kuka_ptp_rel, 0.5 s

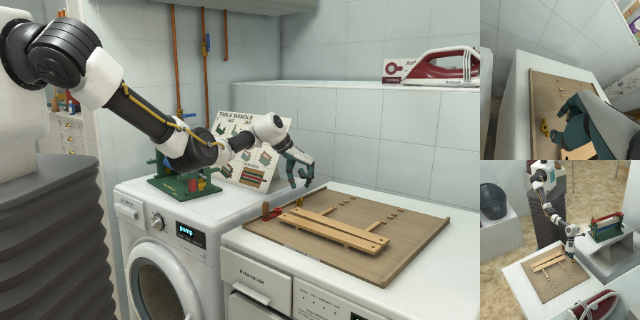R joints 36 27 53 -9 -71 58, 533 -578 935, 0 -1 -100, 35 -94 0, 15, tips 15 25 125, 15 68 125, 7 43 74, -10 40 66, -21 39 60. Torso joints 443. Base. Camera -559 -630 1306, 94 22 -26, 22 -98 -2

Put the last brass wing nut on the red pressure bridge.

PTP_REL {A1 0.69, A2 -1.07, A3 -5.20, A4 -1.51, A5 4.43, A6 1.33}
GRIP(15.2)
